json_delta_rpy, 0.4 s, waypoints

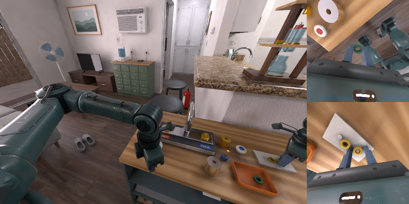R 559 -432 23, 1 1 -100, 82 -57 0, 38. L 315 107 108, 0 0 -100, -77 -64 0, 26. Base. Camera 115 28 491, 81 27 -51, 32 -95 0

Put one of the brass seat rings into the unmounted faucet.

{"right": {"position": {"x": 0.0, "y": -0.2, "z": -0.6}, "grip": 0.00}, "left": {"position": {"x": -0.1, "y": -0.2, "z": 0.1}, "grip": 0.00}, "base": {"forward": 0.1, "left": 0.0, "turn_left": 0.0}}
